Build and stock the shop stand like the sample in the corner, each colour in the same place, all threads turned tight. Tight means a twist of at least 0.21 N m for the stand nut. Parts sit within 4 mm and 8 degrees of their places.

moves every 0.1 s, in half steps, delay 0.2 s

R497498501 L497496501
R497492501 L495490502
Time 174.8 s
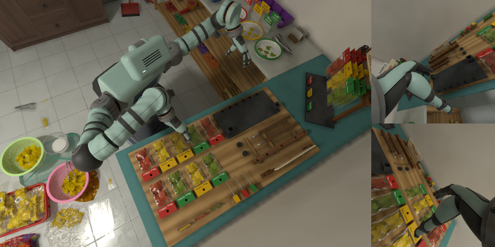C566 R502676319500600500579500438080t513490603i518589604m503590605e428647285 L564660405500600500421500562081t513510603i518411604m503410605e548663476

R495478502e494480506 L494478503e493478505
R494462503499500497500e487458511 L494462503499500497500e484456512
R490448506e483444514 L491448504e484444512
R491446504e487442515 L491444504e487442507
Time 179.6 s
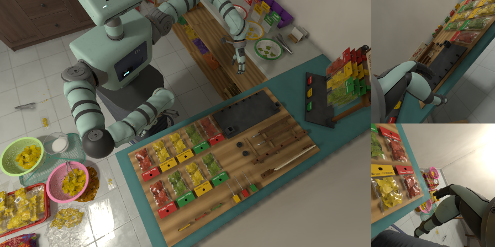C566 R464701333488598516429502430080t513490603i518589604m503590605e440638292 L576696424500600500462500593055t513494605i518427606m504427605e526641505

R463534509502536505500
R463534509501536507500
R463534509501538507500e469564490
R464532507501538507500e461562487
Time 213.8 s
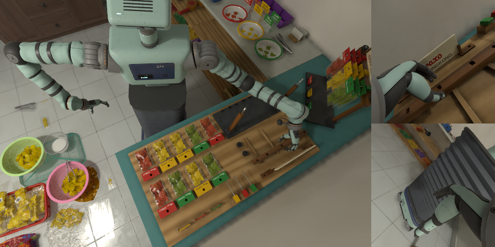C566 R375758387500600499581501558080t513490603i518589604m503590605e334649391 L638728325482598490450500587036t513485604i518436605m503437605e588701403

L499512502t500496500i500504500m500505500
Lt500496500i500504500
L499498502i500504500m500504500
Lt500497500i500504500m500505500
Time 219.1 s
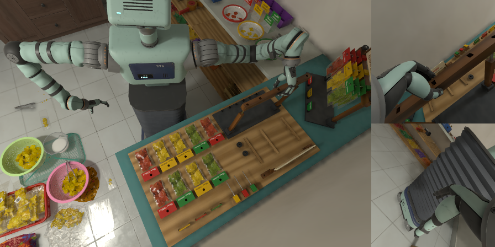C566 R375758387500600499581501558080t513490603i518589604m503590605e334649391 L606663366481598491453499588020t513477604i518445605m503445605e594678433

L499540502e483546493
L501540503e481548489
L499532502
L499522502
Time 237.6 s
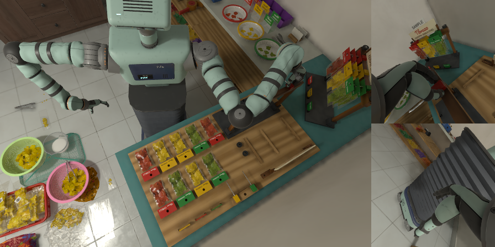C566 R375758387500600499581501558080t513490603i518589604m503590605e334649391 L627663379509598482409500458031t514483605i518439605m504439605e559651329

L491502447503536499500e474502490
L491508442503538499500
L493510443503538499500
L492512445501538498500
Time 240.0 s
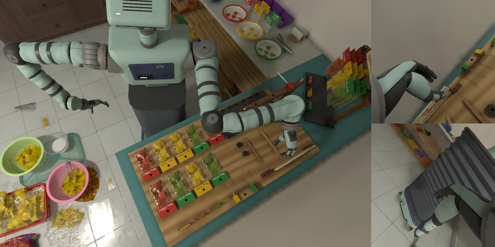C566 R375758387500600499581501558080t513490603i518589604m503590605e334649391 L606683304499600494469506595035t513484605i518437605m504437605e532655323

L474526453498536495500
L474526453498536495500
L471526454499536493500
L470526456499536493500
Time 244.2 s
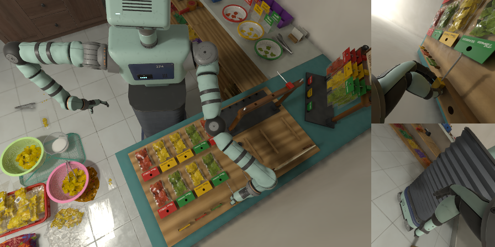C566 R375759387500600499581501558080t513490603i518589604m503590605e334649391 L570728259510598482587500549020t513477605i518445606m504445606e540678329

L503496502m500501499
L503478504m500502499
L503452504
L507426504496498500500t501494499i499505499
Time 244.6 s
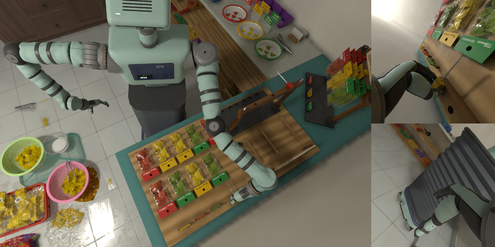C566 R375759387500600499581501558080t513490603i518589604m503590605e334649391 L571727259510598482587500549018t512476604i518446606m504444605e539677329

L518410508488496500500t501495499m500501500
L535412515478494502500e486462488
L551424519469490503500t501493499e491470491
L555432524465488501500t501493498e495478493
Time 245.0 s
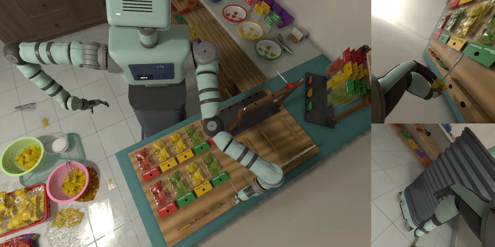C566 R375759387500600499581501558080t513490603i518589604m503590605e334649391 L574711260511596475586503551019t512476605i518446606m504444605e535669326

L553434528466486499500i500506498m500502499e498478495
L549434527466486499500t501493498
L546436528466486499500
L543438526466484499500t501494499i499505499m500501500
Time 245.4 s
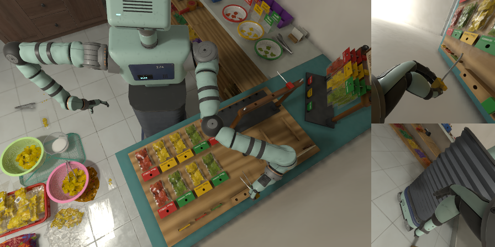C566 R375758387500600499581501558080t513490603i518589604m503590605e334649391 L585696264514587452581518556018t513476604i518446606m504444605e534664324

L542438523466482499500t501495499i499504499
L540440522469480499500
L537442523470480497500i500504499
L536446522470478497500
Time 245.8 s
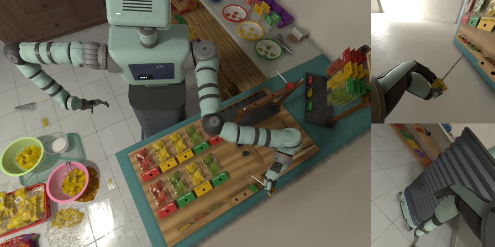C566 R375758387500600499581501558080t513490603i518589604m503590605e334649391 L595682268522571434573533560019t513476605i517446606m504444605e534659323

L534446521470476497500
L535446520472476496500t501494499i500505499e492494498
L533448519474474497500t501493499e489496499
L533452519474472497500e484506500
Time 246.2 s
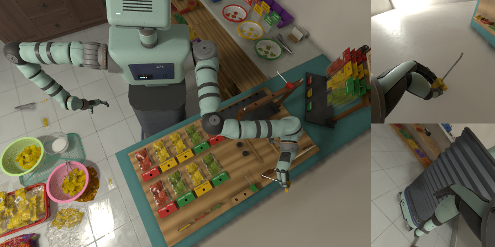C566 R375758387500600499581501558080t513490603i518589604m503590605e334649391 L604668273538552424563546563019t513476605i518446606m504444605e533657323

L533454519477470496500e484508500
L535456520481466496500t500492498i500506498e484506500
L538456519485466498500
L539458517488464498500
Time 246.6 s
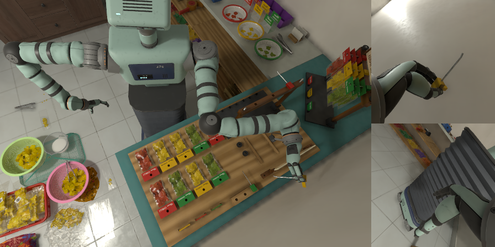C566 R375758387500600499581501558080t513490603i518589604m503590605e334649391 L611658276554540426551555566019t513476605i518445606m504444605e529658323

L537460516491462500500t501493498m500502499
L535460515496462503500e482492499
L533458514503462504500e483480497
L527456513509464505500e483474497
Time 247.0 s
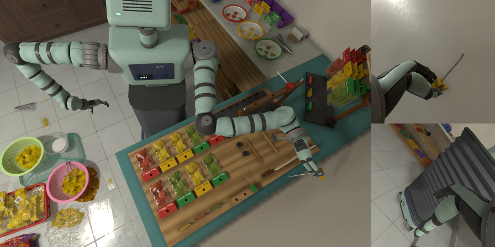C566 R375758387500600499581501558080t513490603i518589604m503590605e334649391 L620648281575535443529560574018t512476605i518446605m504444605e526658323

L520456513514468508500e485464498
L511458518521472512500e484450500
L503460527526476515500e483440502
L494462536529484514500e486434504
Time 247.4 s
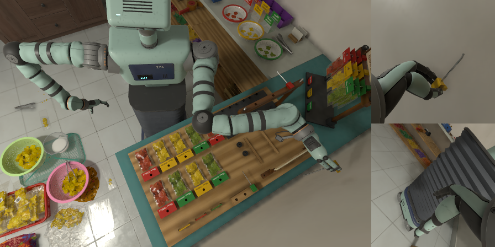C566 R375758387500600499581501558080t513490603i518589604m503590605e334649391 L625641284583542464508555583018t512476605i518446605m504445605e523649323

L487468543531492518500
L485474551533500519500
L483478559532506520500
L483484564530510519500
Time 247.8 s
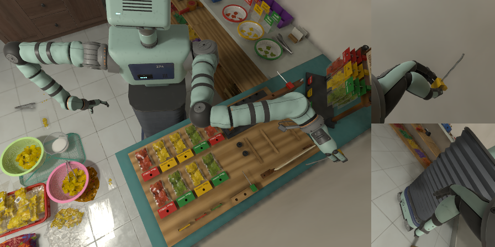C566 R375759387500600499581501558080t513490603i518589604m503590605e334649391 L623634292580558483495535594018t512476605i518446605m504445605e520634324

L482490568529516518500
L483496571526520519500
L485502572526522519500t502492498i499505499
L485506572523526520500e524436527
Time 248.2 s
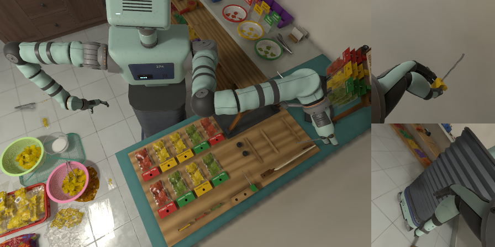C566 R375758387500600499581501558080t513490603i518589604m503590605e334649391 L618632306570571491501512599018t512476605i518446605m504445605e522620328

L487510573520528518500e529438530
L487516573518530517500e533446530
L489518572515530518500
L490522570514530517500
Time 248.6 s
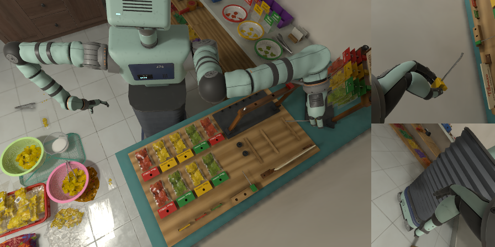C566 R375758387500600499581501558080t513490603i518589604m503590605e334649391 L613635324557582490523496597018t513476604i518445606m504445605e528607334

L490526570512532516500
L490528570512534516500
L491530569511534518500
L492532567509534517500
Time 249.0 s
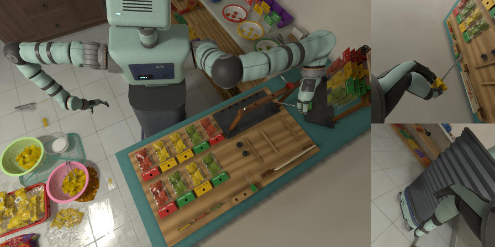C566 R375758387500600499581501558080t513490603i518589604m503590605e334649391 L611640337545588487544491590018t513476604i518445606m504445605e538599341

L492534567507534516500
L493536565507534516500
L494536563507534516500
L494534561507532516500
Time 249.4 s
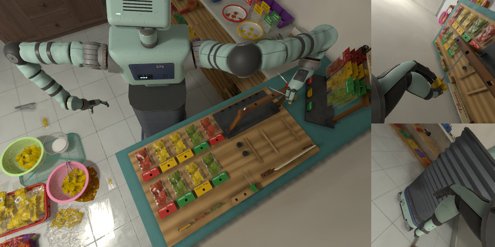C566 R375758387500600499581501558080t513490603i518589604m503590605e334649391 L608649353528594482569493572018t513476604i518445606m504445605e550596347

L493532558506530515500e547508519
L494526547505526512500e536500522
L497516535502520508500e523496520
L496506519502510505500t500494499m500501500
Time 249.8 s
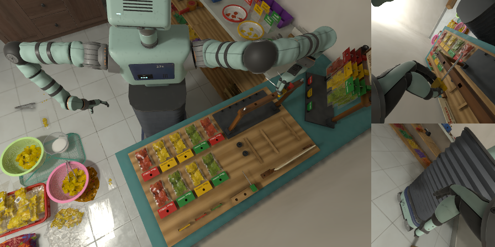C566 R375758387500600499581501558080t513490603i518589604m503590605e334649391 L606656364515597481583498556018t513476604i518445606m504445605e560597351

L499500506t500495499i500505499
hold
Li500504499
hold
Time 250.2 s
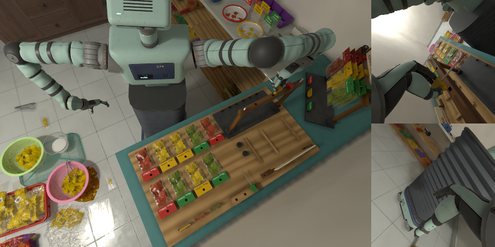C566 R375758387500600499581501558080t513490603i518589604m503590605e334649391 L605658368510598481586501550019t512476605i518446606m504444605e562597353

hold
L502510501504498500500
L503524499506498501500
L501524498
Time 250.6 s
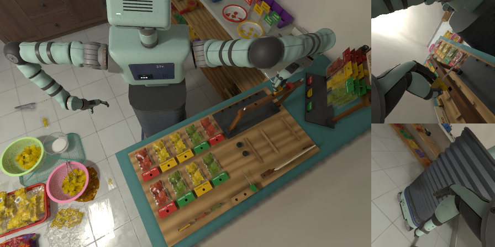C566 R375758387500600499581501558080t513490603i518589604m503590605e334649391 L605659368510598483586500551019t512476605i518446606m504444605e562598352

L499518502
L500508504
hold
hold
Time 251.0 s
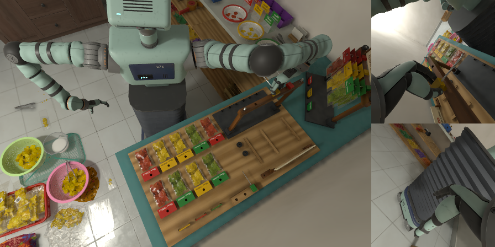C566 R375758387500600499581501558080t513490603i518589604m503590605e334649391 L605663367510598484586500551019t512476605i518446606m504444605e563601350

hold
L502512501
L502526501
L502526501499500502500
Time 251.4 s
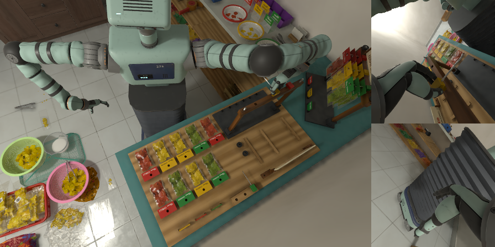C566 R375758387500600499581501558080t513490603i518589604m503590605e334649391 L605664367510598484586500551019t512476605i518446606m504444605e564602349

L501516503
L499508502
L499500502
hold
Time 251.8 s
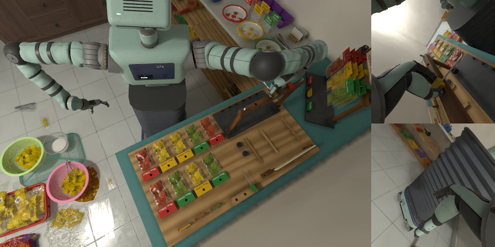C566 R375758387500600499581501558080t513490603i518589604m503590605e334649391 L605669367509598484586501551019t512476605i518446606m504444605e565605348

Lt501494499
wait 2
Lt500497500i500502500m500501500
Lt500500499i500501500m500501500
Lt500501500i500499500m500499500
Lt500502500i500498500m500498500
Lt500502500i500497500m500497500
